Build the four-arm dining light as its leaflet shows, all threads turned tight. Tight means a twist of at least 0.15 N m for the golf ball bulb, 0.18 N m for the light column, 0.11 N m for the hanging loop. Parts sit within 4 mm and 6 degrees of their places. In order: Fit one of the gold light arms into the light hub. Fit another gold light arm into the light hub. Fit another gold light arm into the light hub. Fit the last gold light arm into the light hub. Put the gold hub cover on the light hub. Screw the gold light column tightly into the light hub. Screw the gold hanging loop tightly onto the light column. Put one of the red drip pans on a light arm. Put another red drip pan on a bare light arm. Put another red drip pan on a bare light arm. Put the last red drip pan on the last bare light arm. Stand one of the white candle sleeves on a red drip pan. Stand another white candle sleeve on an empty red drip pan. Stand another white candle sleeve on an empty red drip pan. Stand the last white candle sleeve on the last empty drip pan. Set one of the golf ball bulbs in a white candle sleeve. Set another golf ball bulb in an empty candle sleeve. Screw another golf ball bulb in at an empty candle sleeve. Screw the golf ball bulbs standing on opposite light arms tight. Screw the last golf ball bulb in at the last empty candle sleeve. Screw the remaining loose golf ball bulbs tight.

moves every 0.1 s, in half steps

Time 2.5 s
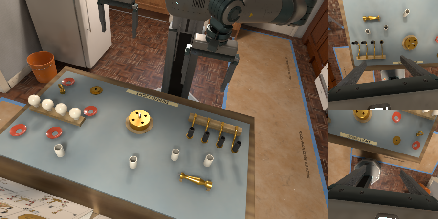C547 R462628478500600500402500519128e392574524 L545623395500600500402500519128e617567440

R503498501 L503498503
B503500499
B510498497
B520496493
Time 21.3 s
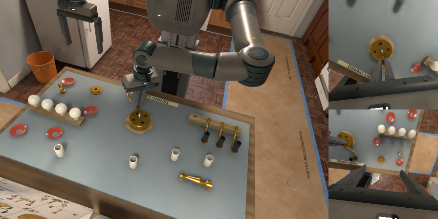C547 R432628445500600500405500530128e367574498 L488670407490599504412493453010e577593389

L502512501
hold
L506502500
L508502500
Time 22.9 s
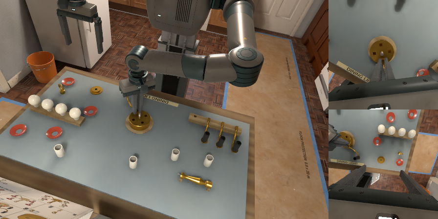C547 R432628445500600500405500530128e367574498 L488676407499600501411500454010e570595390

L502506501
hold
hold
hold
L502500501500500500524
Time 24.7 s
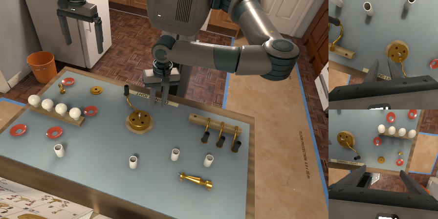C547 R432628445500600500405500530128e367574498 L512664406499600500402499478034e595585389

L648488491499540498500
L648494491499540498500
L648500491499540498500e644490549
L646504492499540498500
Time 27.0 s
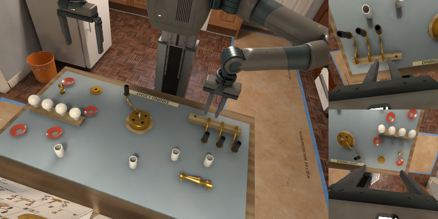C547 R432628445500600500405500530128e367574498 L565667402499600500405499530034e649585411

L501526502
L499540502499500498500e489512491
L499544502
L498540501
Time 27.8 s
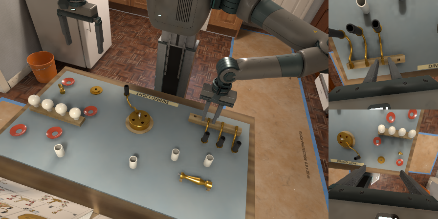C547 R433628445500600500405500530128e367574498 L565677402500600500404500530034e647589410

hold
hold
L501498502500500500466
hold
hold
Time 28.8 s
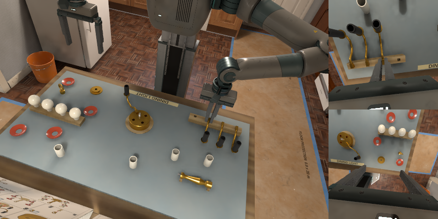C547 R433628445500600500405500530128e367574498 L565677402501600500405501530010e647589410

L496448499501502502500
L491434497499506502500
L475424485499512502500
L453416470496518501500
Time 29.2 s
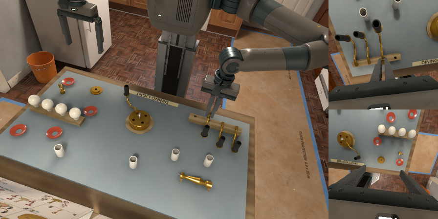C547 R433628445500600500405500530128e367574498 L562665400499600500406500534010e647585409

L429412457496524499500
L407414448496528499500e413450447
L390418447496530501500e394450444
L377424453494530502500e386456446
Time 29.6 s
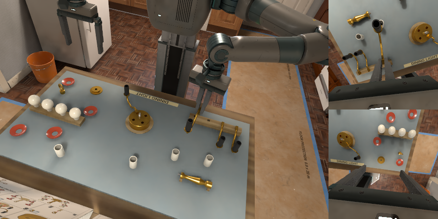C547 R432628445500600500405500530128e367574498 L546650391500600498413501550010e633576401

L369434466494532502500e374462450
L363446480494532502500e370470455
L357462497494532502500e363478462
L353480512494530502500e355488468
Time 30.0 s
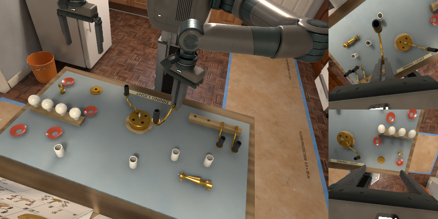C547 R432628445500600500405500530128e367574498 L521642388499600496425502566010e610570393

L356504526494530502500e357498476
L360528535494530502500
L374554540492530502500
L390580537492530502500
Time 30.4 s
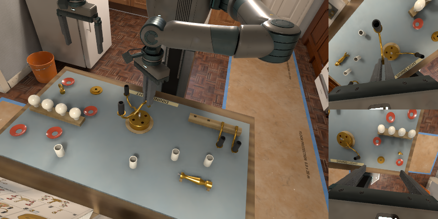C547 R432628445500600500405500530128e367574498 L496648393498600493438505578010e584571389

L415596530494528502500
L439600518496526501500
L461588510496522501500
L478568504496516501500
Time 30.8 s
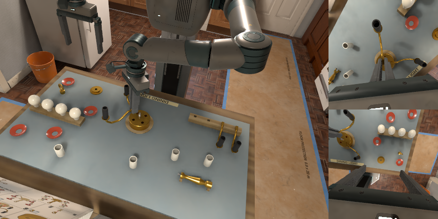C547 R432628445500600500405500530128e367574498 L485664396497600491451507587010e570582389

L490542503
L497520503499504502500
hold
hold
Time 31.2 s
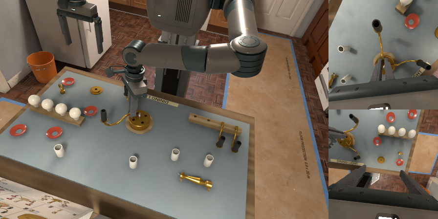C547 R432628445500600500405500530128e367574498 L484668397496599490454507588010e569585389

hold
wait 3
L504496501
hold
hold
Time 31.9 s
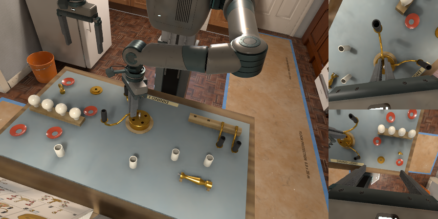C547 R432628445500600500405500530128e367574498 L484668397496599490453507588010e569585389

hold
L502498501
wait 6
L504498501
L504502501
L504506501
L502510501
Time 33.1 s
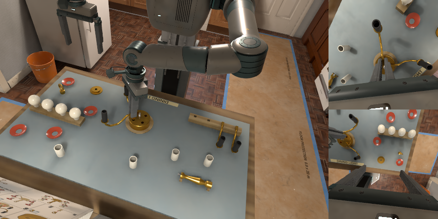C547 R432628445500600500405500530128e367574498 L484669396496599490453507588010e569586389

L502512501
L502512501
L503510503
hold
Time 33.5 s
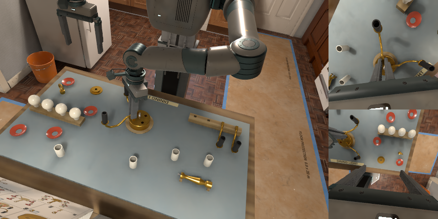C547 R432628445500600500405500530128e367574498 L484671396496599490453507588010e569587389

L504504507
L505504509
L505506509
L504508507504500501500
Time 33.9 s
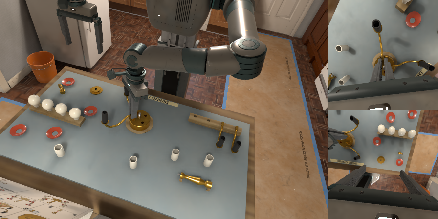C547 R432628445500600500405500530128e367574498 L484672397496599490453507588010e569587389

L506510505508502498500
L505508503511502497500
L504510501513500496500
L504512501511500497500
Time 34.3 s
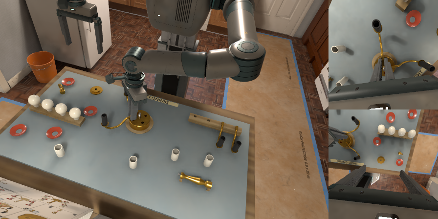C547 R432628445500600500405500530128e367574498 L484673397497600496454502589010e569589389

L504512501507500496500
L504512501505500496500
L504510501
L504510501
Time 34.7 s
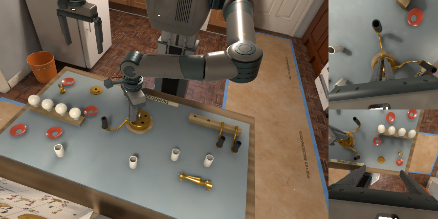C547 R432628445500600500405500530128e367574498 L484676396499600499454500589010e568591390

L504508501
L504508501
hold
L504502501
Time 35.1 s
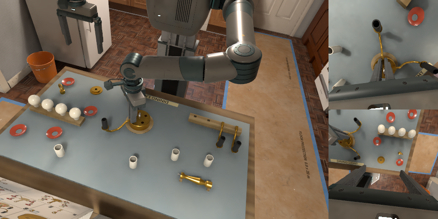C547 R432628445500600500405500530128e367574498 L484677396499600500454500589010e568592390

hold
hold
L504500501500500500524
hold
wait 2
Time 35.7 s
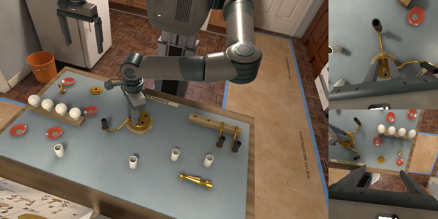C547 R432628445500600500405500530128e367574498 L484677396499600500454500589033e568592390

L502490501
L502472501
L511450501500496500500
L530436502500490500500
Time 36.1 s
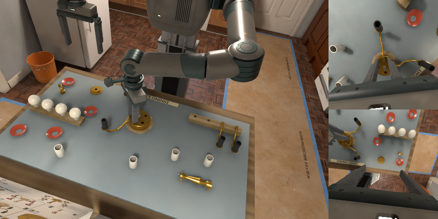C547 R432628445500600500405500530128e367574498 L484673396499600500453500588034e569590390

L561436503500482500500
L595444503500476500500e589460492
L625456505500470500500
L641466504502468499500
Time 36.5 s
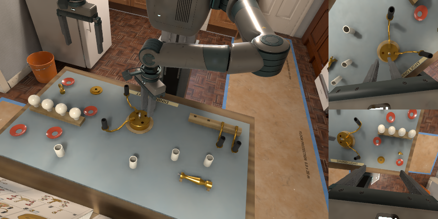C547 R432628445500600500405500530128e367574498 L498663396499600499442500581034e583582388

L649478503502466499500
L653484502502466499500
L654492504501466498500
L654498504501466498500e644494541
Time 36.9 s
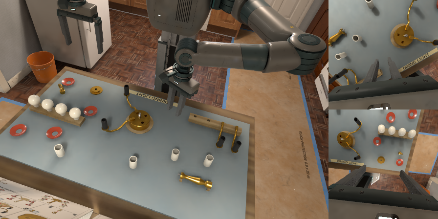C547 R432628445500600500405500530128e367574498 L528660397499600499424500565034e610581392

L654502504501466498500
L653506502502466499500
L651508503502466499500
L649514503501468498500
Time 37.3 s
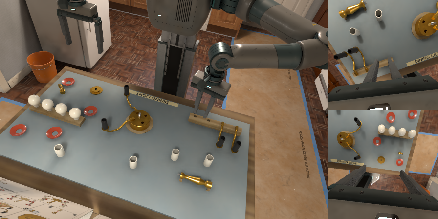C547 R432628445500600500405500530128e367574498 L555661397499600500412499548034e637581403

L639516504501470498500
L623520505499472498500e600508577
L595520505499478498500e575504563
L570518502499484498500
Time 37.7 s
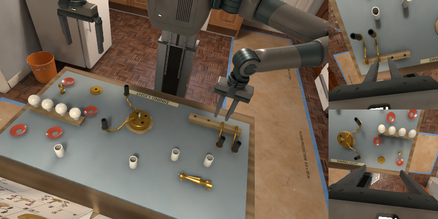C547 R433628445500600500405500530128e367574498 L576665397499600499406500534034e656583417

L544512501501490498500
hold
L507500502500498500500
L501498502
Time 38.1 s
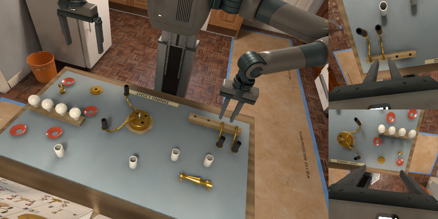C547 R433628445500600500405500530128e367574498 L580667397500600500405500530034e660583421

hold
hold
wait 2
L497498503
hold
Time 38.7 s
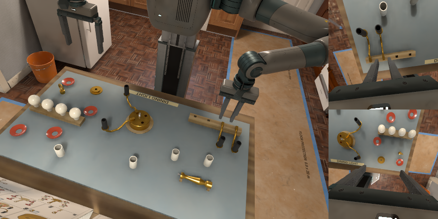C547 R433628445500600500405500530128e367574498 L580666397500600500405500530034e660584421

hold
hold
hold
L499512502
L499526502
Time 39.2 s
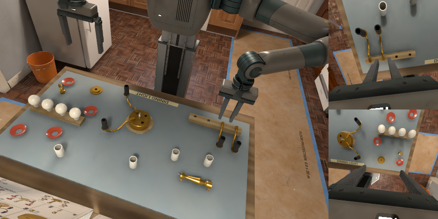C547 R433628445500600500405500530128e367574498 L579668398500600500405500530034e660584421

L499540502
L499544502
L499540502
L499532502
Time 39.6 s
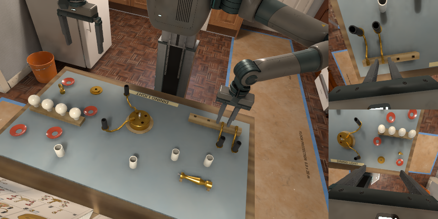C547 R433628445500600500405500530128e367574498 L579675398500600500405500530034e659587420

L501518502
L501508502
hold
hold
hold
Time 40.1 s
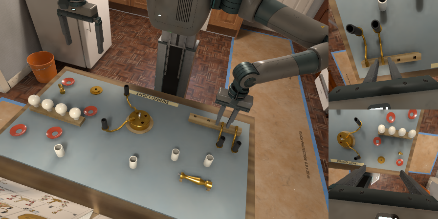C547 R433628445500600500405500530128e367574498 L579677398500600500405500530034e659588420

L501498502500500500466
hold
hold
L499498502
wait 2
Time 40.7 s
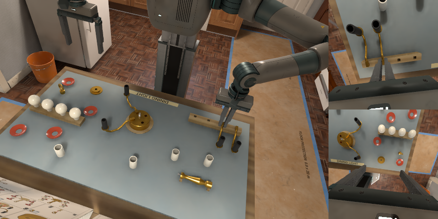C547 R433628445500600500405500530128e367574498 L579677397500600500405500530010e659588420

L499488502
L499470502
L497454503500498500500
L492448502500496500500
